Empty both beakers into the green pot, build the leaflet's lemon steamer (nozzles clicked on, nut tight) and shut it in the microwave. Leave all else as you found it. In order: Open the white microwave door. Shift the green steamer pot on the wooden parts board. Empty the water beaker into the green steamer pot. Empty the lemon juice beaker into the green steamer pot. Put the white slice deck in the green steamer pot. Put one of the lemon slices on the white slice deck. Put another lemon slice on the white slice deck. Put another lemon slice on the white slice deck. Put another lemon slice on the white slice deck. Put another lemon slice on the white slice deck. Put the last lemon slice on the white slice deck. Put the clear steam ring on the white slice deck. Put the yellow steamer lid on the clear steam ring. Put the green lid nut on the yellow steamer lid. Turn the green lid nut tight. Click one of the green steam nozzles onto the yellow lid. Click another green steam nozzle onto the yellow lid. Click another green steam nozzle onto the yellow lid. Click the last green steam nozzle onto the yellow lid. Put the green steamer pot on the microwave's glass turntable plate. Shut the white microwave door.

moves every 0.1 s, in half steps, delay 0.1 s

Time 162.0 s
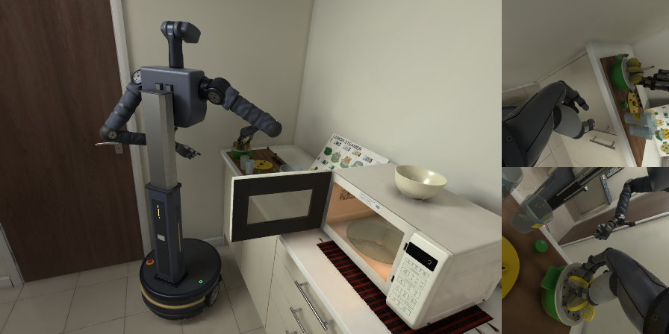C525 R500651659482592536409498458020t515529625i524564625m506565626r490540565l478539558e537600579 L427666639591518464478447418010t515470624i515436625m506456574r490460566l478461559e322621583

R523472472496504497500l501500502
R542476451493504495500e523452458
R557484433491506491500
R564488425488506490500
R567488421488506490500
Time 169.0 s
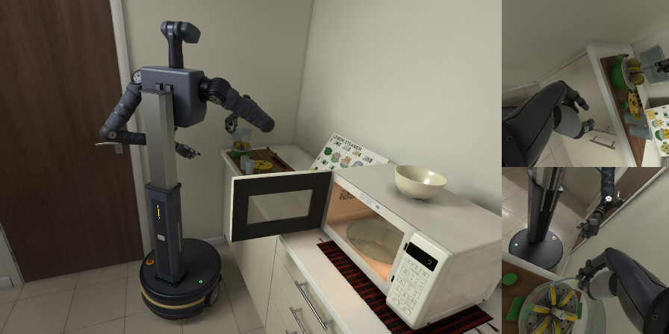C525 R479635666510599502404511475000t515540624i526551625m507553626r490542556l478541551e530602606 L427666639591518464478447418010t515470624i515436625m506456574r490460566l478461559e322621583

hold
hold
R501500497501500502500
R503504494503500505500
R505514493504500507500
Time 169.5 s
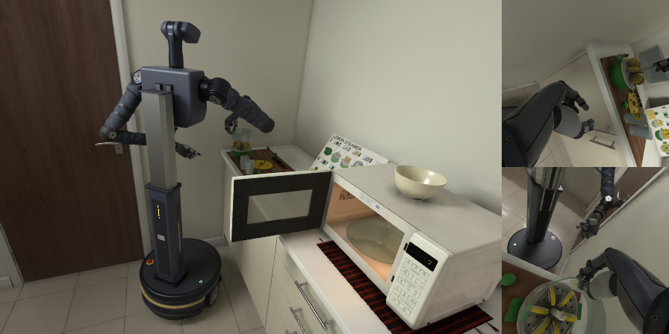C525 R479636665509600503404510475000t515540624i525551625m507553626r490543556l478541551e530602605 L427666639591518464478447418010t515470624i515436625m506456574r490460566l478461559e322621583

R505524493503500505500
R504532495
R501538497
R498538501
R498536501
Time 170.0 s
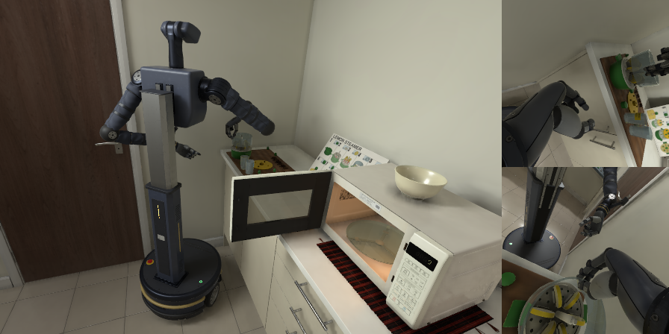C525 R480644664506600504403507475000t515540624i525551625m507553626r490543556l478541551e530605601 L427666638591518464478447418010t515470624i515436625m506456574r490460566l478461559e322621583

R500530500t507536479i494483491
R501522497
R499514498
R500508500
R501506502500500500500
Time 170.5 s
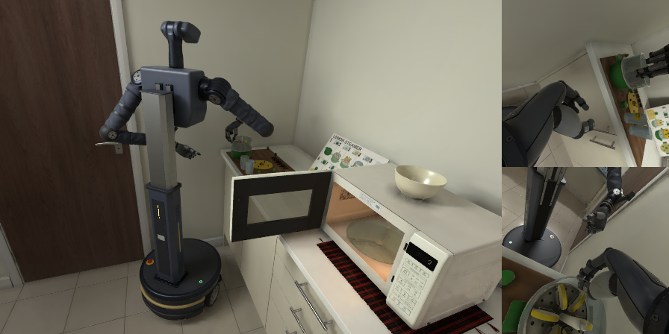C525 R480649664506600505403507475000t516541624i524552625m507553625r490543556l478541551e529607600 L427666638591518464478447418010t515470624i515436625m506456574r490460566l478461559e322621583

R501506502
hold
hold
hold
R501502502498500501500
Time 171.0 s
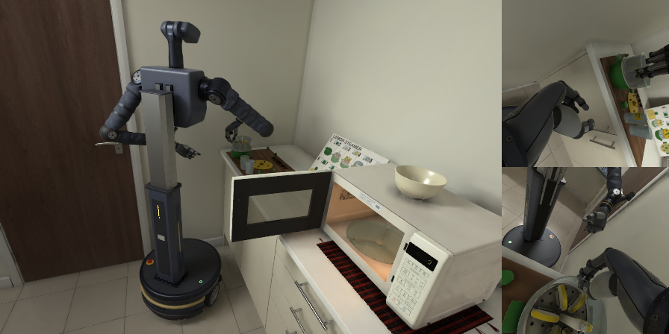C525 R480650664506600505403507475000t516541624i524552625m507552625r490543556l478541551e529607600 L427666638591518464478447418010t515470624i515436625m506456574r490460566l478461559e322621583

R502500504496500502500
R501498506494500501500
R499496507489500501500
R499496507490500503500
R499496507494500501500
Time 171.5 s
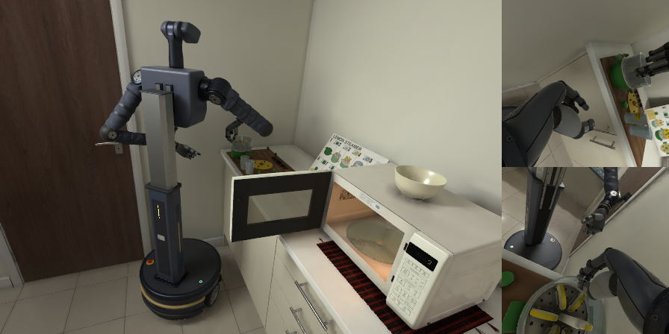C525 R480649665504600499403504475000t516541624i524552625m507553625r490543556l478541551e528607602 L427666638591518464478447418010t515470624i515436625m506456574r490460566l478461559e322621583

hold
R500498500498500501500
hold
hold
hold
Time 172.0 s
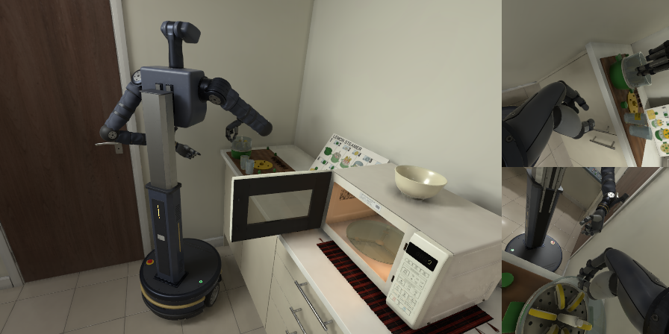C525 R480649665503600497403502475000t516541624i524552625m507553626r490543556l478541551e527607604 L427666638591518464478447418010t515470624i515436625m506456574r490460566l478461559e322621583

hold
R499500498502500499500
hold
R499502498504500500500
R499502498504500500500
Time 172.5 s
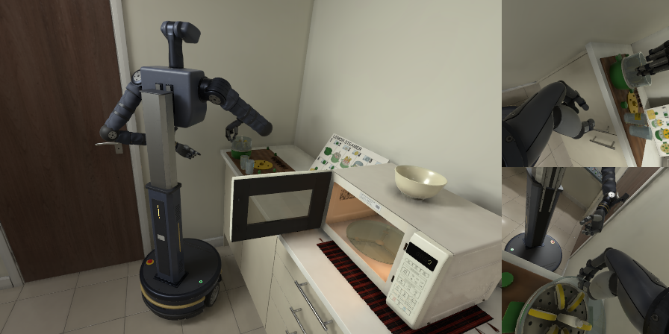C525 R479649665503600499403503475000t516541624i524552625m507553626r490543556l478541551e527607603 L427666639591518464478447418010t515470624i515436625m506456574r490460566l478461559e322621583

R499504498504500500500
R500506500
R500506500
R500504500
hold
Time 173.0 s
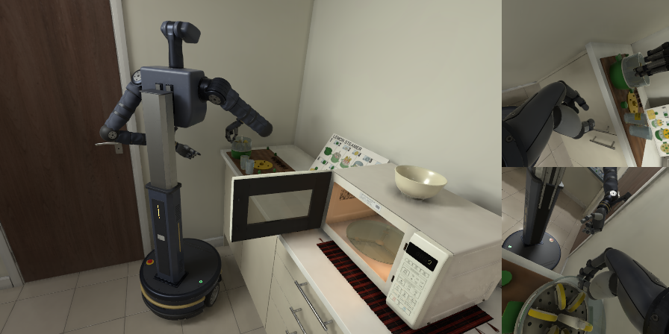C525 R479650665503600501403503475000t516541624i524552625m507553626r490543556l478541551e528607602 L427666638591518464478447418010t515470624i515436625m506456574r490460566l478461559e322621583

hold
Rt503519492i497491496m499490495
Rt501500500i500499500m500499500
Rt500499500i500502500m500501500
Rt500498500i500503500m500503500
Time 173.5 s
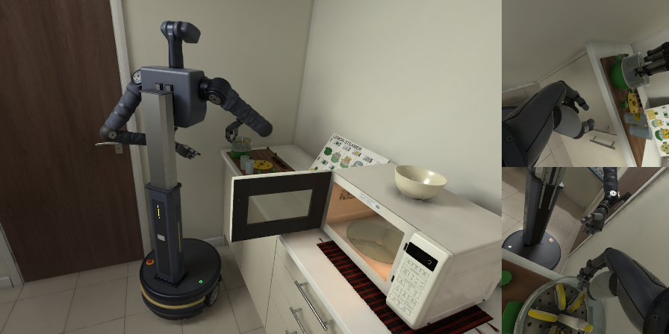C525 R479650665503600501403503475000t516539624i524553625m508553626r490543556l478541551e528607602 L427666638591518464478447418010t515470624i515436625m506456574r490460566l478461559e322621583

Rt500498500i500504500m500504500
Rt500493500i500509500m500510500r500499502l500499501
Rt500492500m499509499r500498506l501497503
Rt500494500m499506499r500499504l500498505
Rm499501500r500499503
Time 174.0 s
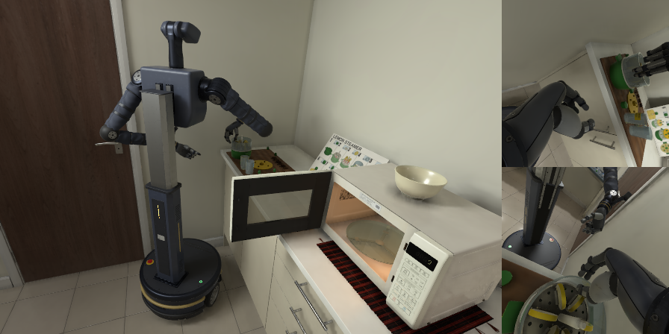C525 R479650665503600500403503475016t516532624i524562625m507563625r490541559l479539553e528607602 L427666639591518464478447418010t515470624i515436625m506456574r490460566l478461559e322621583

Rr500499505l500500502
R500494500i499501500l500501503
R500484500r500500504
R504470498l500500503
R508456494r500500501l501499502
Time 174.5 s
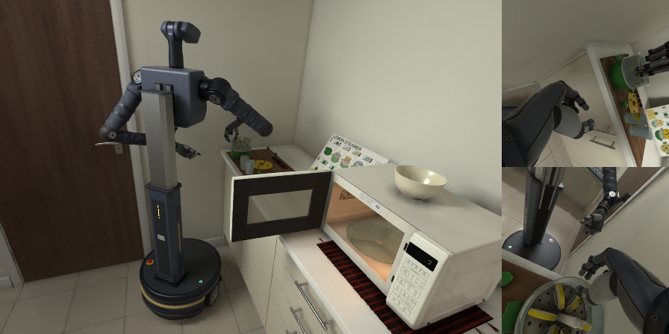C525 R479648665503600500403503475018t516530624i523563625m506563626r490540565l478540558e528607602 L427666639591518464478447418010t515470624i515436625m506456574r490460566l478461559e322621583

R523456483
R548468470498498501500
R570482458499496503500
R585494450499494503500
R588502449
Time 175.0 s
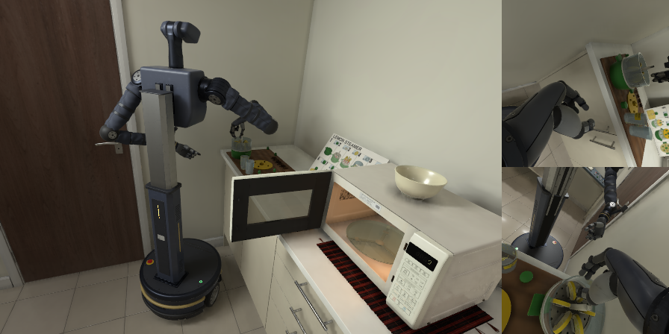C525 R494640656502600501404502472018t516530624i523564625m506563626r490540566l479539559e536600592 L427666639591518464478447418010t515470624i515436625m506456574r490460566l478461559e322621583

R586510449498496501500
R578524451498496501500
R572544457498496501500
R569560459500496500500
R567570460500496500500
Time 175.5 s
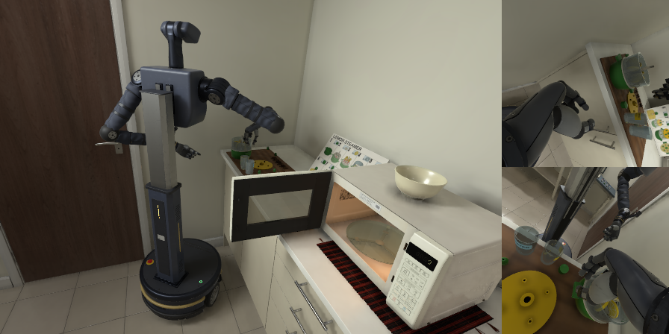C525 R513647645501600500405501469018t516530624i523564625m506563626r490540566l479539559e540594580 L427666638591518464478447418010t515470624i515436625m506456574r490460566l478461559e322621583

R564572463
R561570465500498500500
R549558469500496500500
R536542478
R518524488
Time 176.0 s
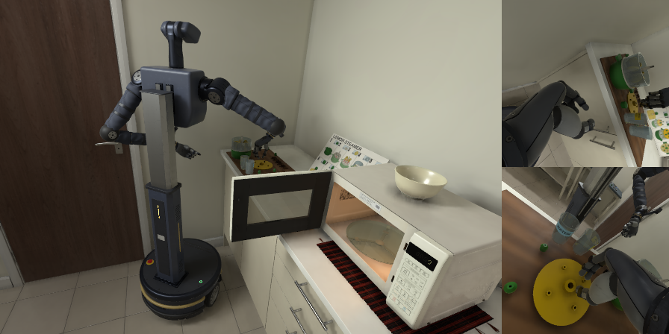C525 R529664635500600500406500466018t516530624i523564625m506563626r490540566l479539559e540595574 L427666638591518464478447418010t515470624i515436625m506456574r490460566l478461559e322621583

R507508496
hold
R500500500
hold
Rt499492500i500508500m500509500
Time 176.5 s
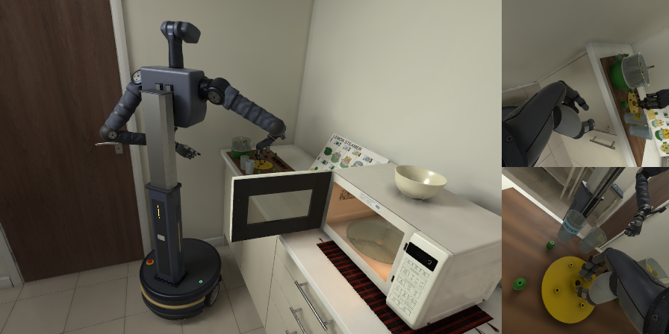C525 R530666634500600500406500466018t516530624i523564625m506563626r490540566l479539559e539595573 L427666638591518464478447418010t515470624i515436625m506456574r490460566l478461559e322621583

Rt499489500i500511500m500511500
hold
Rt500495500
hold
hold
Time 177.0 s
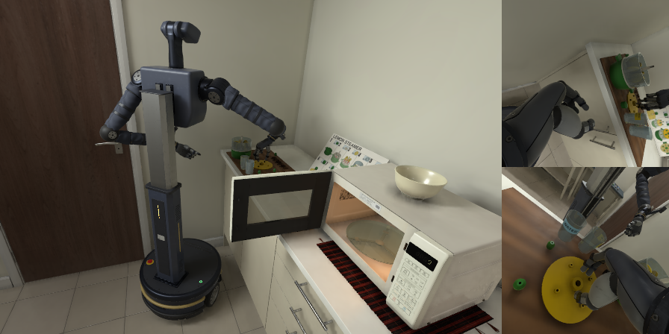C525 R530666634500600500406500466040t515520624i523574625m506574626r490540566l479539559e539595573 L427666638591518464478447418010t515470624i515436625m506456574r490460566l478461559e322621583

R500502500
R500510500
R500518500
R500524500
R500524500
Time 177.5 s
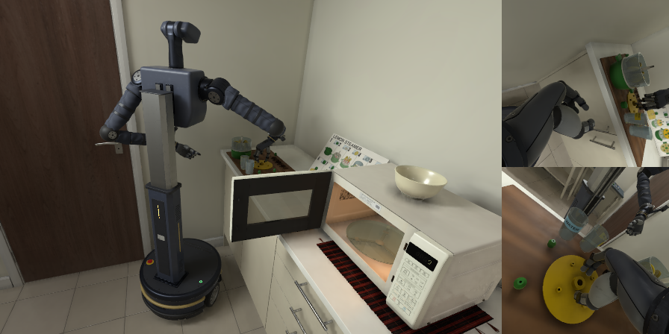C525 R531669634500600500406500466040t515519624i523574625m506574626r490540566l479539559e539596574 L427666638591518464478447418010t515470624i515436625m506456574r490460566l478461559e322621583

R498518501
R500510500
hold
R500500500
hold
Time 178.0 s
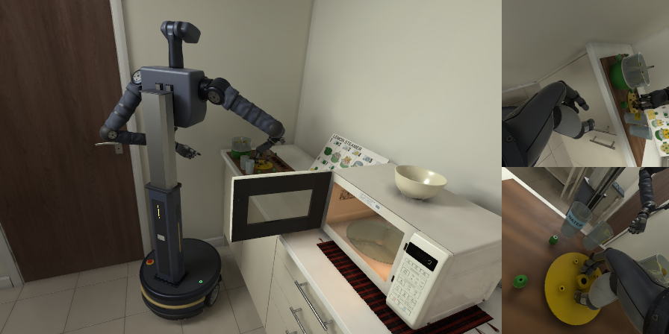C525 R530672634500600500406500466040t515519624i523574625m506574625r490540566l479539559e538598575 L427666638591518464478447418010t515470624i515436625m506456574r490460566l478461559e322621583

hold
Rt500507500i500495500m500495500
hold
Rm500495500
Rt500505500i500495500m500495500
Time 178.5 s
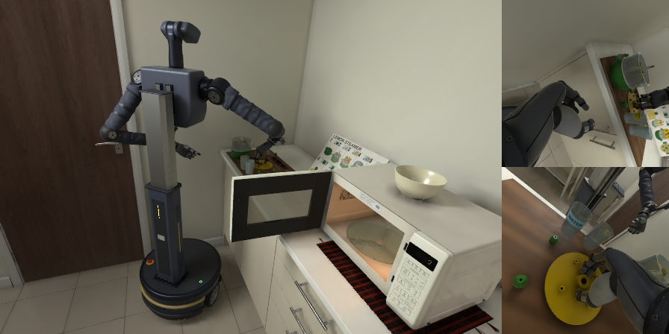C525 R530672634500600500406500466030t515525624i523570625m506570625r490540566l479539559e538598575 L427666638591518464478447418010t515470624i515436625m506456574r490460566l478461559e322621583

Rt500504500i500495500m500495500
Rt500504500m500495500
Rt501500500i500495500m500494500
Ri500495500m500499500
Rt500503499i500499500m500498499
